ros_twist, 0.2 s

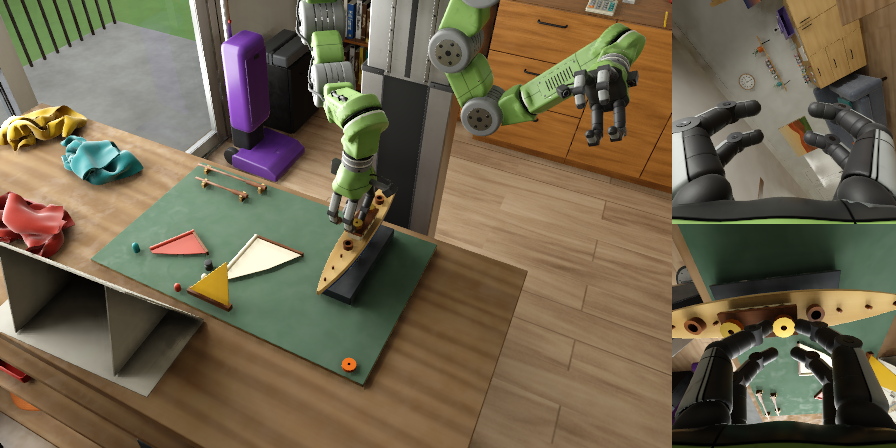R 478 93 156, 0 -7 -100, 100 -8 0, 21, tips 19 -18 146, 18 19 147, -18 15 146, -18 -15 146. L 342 481 436, 100 0 -9, -8 50 -86, 46, tips 18 31 131, 18 -31 131, -18 -31 131, -18 31 131. Base. Camera 1239 441 935, -65 -32 -69, -46 89 1

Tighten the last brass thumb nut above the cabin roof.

right_twist: {linear: {x: 0.000, y: 0.000, z: 0.000}, angular: {x: 0.00, y: 0.00, z: 0.00}}
right_gripper: {position: 0.006}
right_thumb: {thumb_x: 0.000, thumb_y: 0.000, thumb_z: 0.000}
right_index: {index_x: 0.000, index_y: -0.001, index_z: 0.002}
right_middle: {middle_x: 0.000, middle_y: 0.000, middle_z: 0.000}
right_ring: {ring_x: 0.000, ring_y: 0.007, ring_z: 0.000}
left_twist: {linear: {x: 0.000, y: 0.000, z: 0.000}, angular: {x: 0.00, y: 0.00, z: 0.00}}
left_gripper: {position: 0.046}
left_thumb: {thumb_x: 0.000, thumb_y: 0.000, thumb_z: 0.000}
left_index: {index_x: 0.000, index_y: 0.000, index_z: 0.000}
left_middle: {middle_x: 0.000, middle_y: 0.000, middle_z: 0.000}
left_ring: {ring_x: 0.000, ring_y: 0.000, ring_z: 0.000}
cmd_vel: {linear: {x: 0.000, y: 0.000}, angular: {z: 0.00}}
